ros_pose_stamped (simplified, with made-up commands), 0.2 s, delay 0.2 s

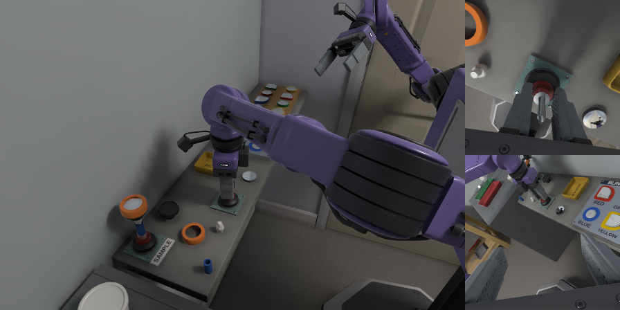R 354 -287 235, 47 73 -49, 61 -67 -43, 94. L 567 27 45, 0 0 -100, 12 -99 0, 27. Base. Camera 436 521 518, 19 -78 -59, -97 -23 -1
right_pose: {position: {x: 0.3541, y: -0.2869, z: 0.2353}, orientation: {x: -0.838, y: -0.211, z: -0.365, w: 0.346}}
right_gripper: {position: 0.0940}
left_pose: {position: {x: 0.5675, y: 0.0267, z: 0.0454}, orientation: {x: -0.998, y: -0.059, z: -0.002, w: 0.001}}
left_gripper: {position: 0.0271}
base: {forward: 0.0000, left: 0.0000, turn_left: 0.000}

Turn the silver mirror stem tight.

right_pose: {position: {x: 0.3540, y: -0.2866, z: 0.2353}, orientation: {x: -0.838, y: -0.211, z: -0.365, w: 0.346}}
left_pose: {position: {x: 0.5677, y: 0.0270, z: 0.0455}, orientation: {x: -0.818, y: -0.575, z: -0.003, w: -0.001}}
base: {forward: -0.0001, left: 0.0000, turn_left: 0.000}
